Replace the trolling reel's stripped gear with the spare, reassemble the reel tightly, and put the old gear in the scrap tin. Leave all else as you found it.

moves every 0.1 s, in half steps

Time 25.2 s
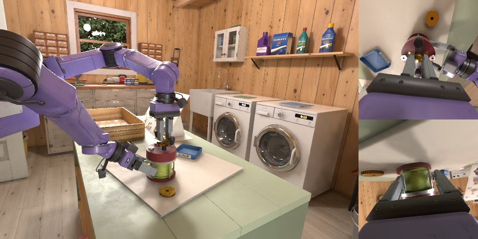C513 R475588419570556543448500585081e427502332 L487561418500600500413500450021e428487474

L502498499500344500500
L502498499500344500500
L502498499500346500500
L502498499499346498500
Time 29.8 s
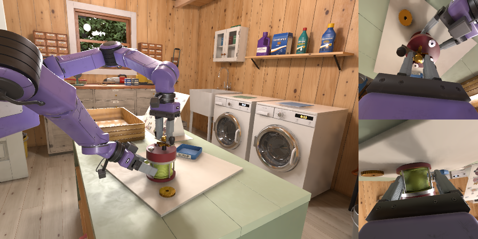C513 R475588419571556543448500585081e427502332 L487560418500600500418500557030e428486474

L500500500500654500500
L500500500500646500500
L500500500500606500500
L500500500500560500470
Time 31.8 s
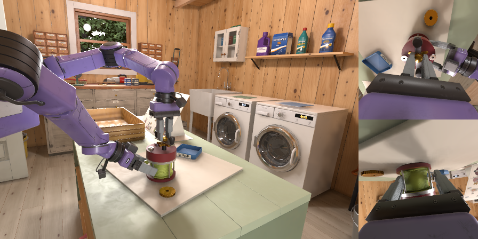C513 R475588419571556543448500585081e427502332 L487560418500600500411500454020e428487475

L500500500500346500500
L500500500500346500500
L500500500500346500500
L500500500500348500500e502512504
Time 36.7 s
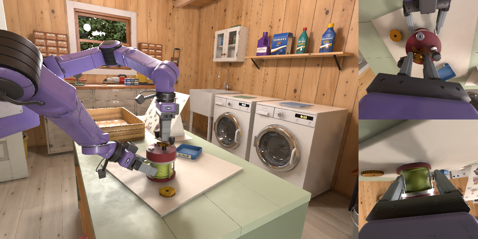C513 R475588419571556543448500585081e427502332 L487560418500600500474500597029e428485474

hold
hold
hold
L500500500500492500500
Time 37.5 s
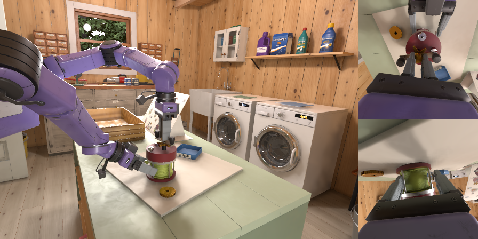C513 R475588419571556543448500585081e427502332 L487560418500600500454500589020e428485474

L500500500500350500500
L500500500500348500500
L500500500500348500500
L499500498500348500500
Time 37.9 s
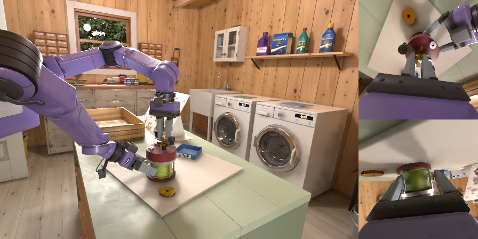C513 R475588419571556543448500585081e427502332 L487560418500600500403500526019e428486474

L499500498500348500500
L500500500500348500500
L500500500500346500500
L500500500500346500500
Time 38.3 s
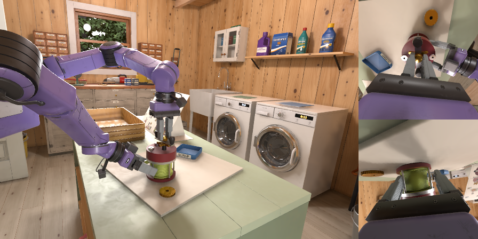C513 R475588419571556543448500585081e427502332 L487560418500600500417500445019e428486474

L502500499500346500500
L502500499500348500500e501512506
L502500499500348500500
L502500499500348500500
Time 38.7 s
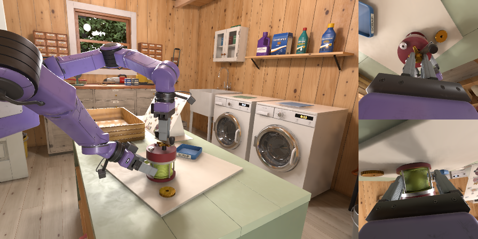C513 R475588419571556543448500585081e427502332 L487560418500600500486500401019e428488475

L502500499500348500500
L502500499500348500500
L500498500500348500500
L500498500500348500500
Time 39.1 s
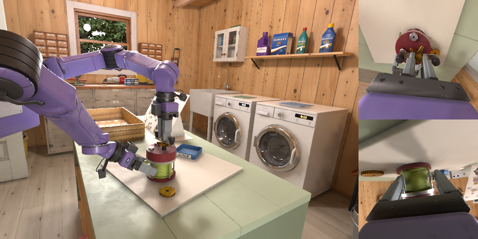C513 R475588419571556543448500585081e427502332 L487560418500600500565500424019e428489475

L500498500500346500500
L500498500500346500500
L500498500500346500500
L500498500500348500500
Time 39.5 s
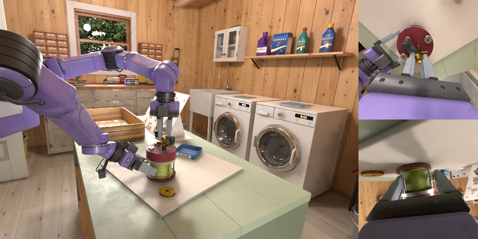C513 R475588419571556543448500585081e427502332 L487560418500600499600500499019e428490476

L500498500500348500500
L500498500500356500500
L500498500501394502500
L500498500500440500510
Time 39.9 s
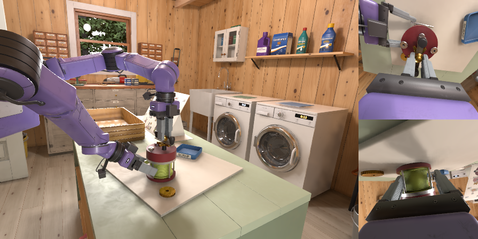C513 R475588419571556543448500585081e427502332 L487560418500600500572500570019e428491476

hold
L500500500500494500500
hold
hold
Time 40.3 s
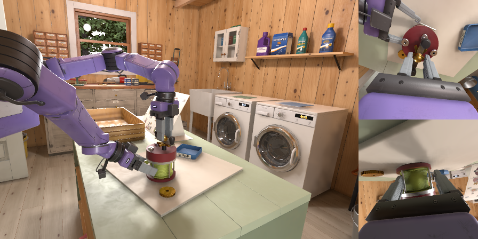C513 R475588419571556543448500585081e427502332 L487560418500600500564500577029e428491476

hold
hold
L498500501500546500500
L498500501500594500500
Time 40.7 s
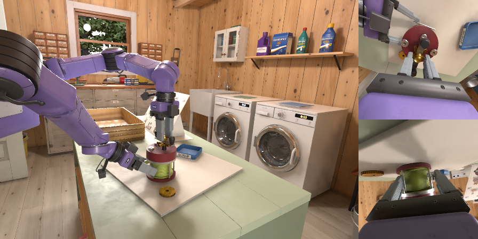C513 R475588419571556543448500585081e427502332 L487560418500600500572500569029e428491476

L499500498500632500500
L499500498500646500500
L499500498500652500500
L500500500500652500500
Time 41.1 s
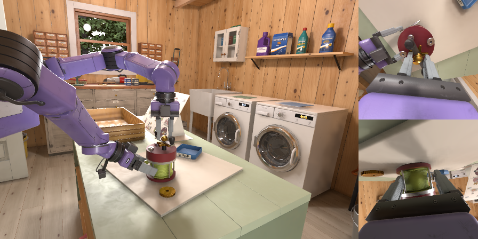C513 R475588419571556543448500585081e427502332 L487560418500600500600500497029e428490476

L500498500500652500500
L500498500499652498500
L500498500499652498500
L500500500500654500500
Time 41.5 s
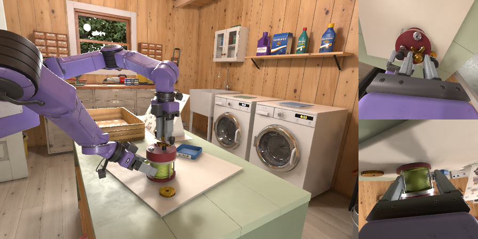C513 R475588419571556543448500585081e427502332 L487560418500600500564500423029e428489475

L500500500500652500500
L500500500500652500500
L500500500500652500500
L500500500500654500500
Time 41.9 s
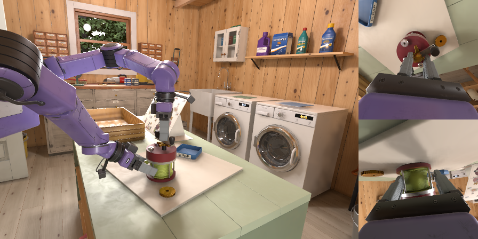C513 R475588419571556543448500585081e427502332 L487560418500600500485500401029e428488475

L500500500500654500500
L500500500500652500500
L500500500499652498500
L500500500500652500500
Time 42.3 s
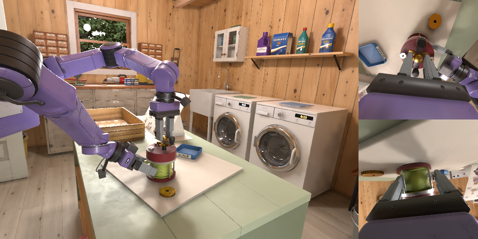C513 R475588419571556543448500585081e427502332 L487560418500600500422500437029e428487474

L500500500500652500500
L500498500500652500500
L500498500500652500500
L500498500500652500500
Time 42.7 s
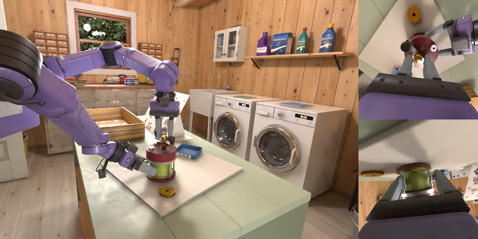C513 R475588419571556543448500585081e427502332 L487560418500600500404500527029e428486474

L500500500500652500500
L500500500500652500500
L500500500500654500500
L500500500500646500500
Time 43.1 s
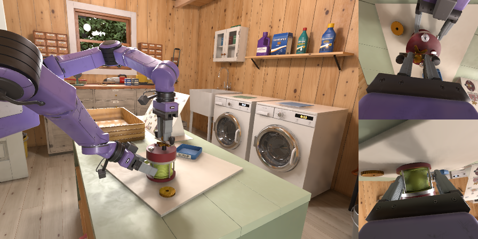C513 R475588419571556543448500585081e427502332 L487560418500600500456500590029e427485474

L500500500500606500500
L500500500500560500470
hold
hold
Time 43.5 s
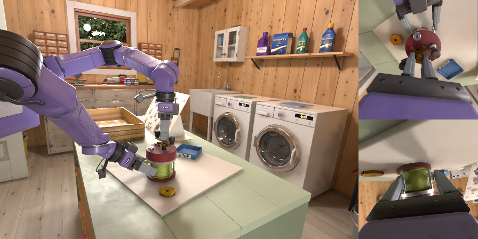C513 R475588419571556543448500585081e427502332 L487560418500600500491500600020e427485474

hold
L500500500500492500500
L500500500500452500500
L500500500501408502500
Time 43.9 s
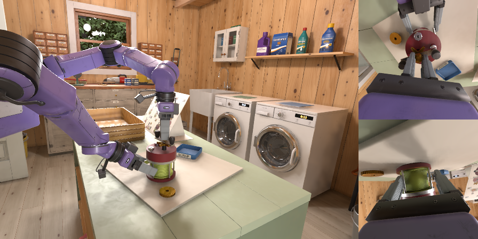C513 R475588419571556543448500585081e427502332 L487560418500600500479500598019e427485474

L500500500501372502500
L500500500500354500500
L500500500500350500500
L500500500500348500500
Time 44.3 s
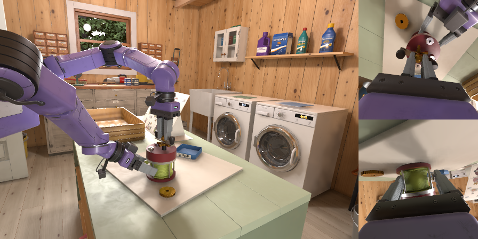C513 R475588419571556543448500585081e427502332 L487560418500600500416500554019e428486474

L500500500500348500500
L500500500500348500500
L500500500500348500500
L500500500500346500500
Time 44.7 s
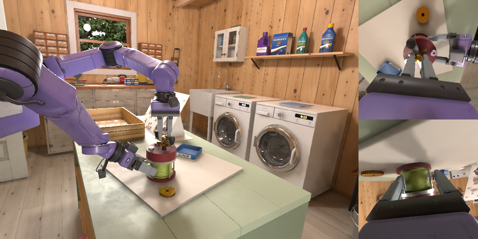C513 R475588419571556543448500585081e427502332 L487560418500600500401500484019e428486474

L500500500500346500500
L500500500500346500500
L500500500500348500500
L500500500500348500500e503512503
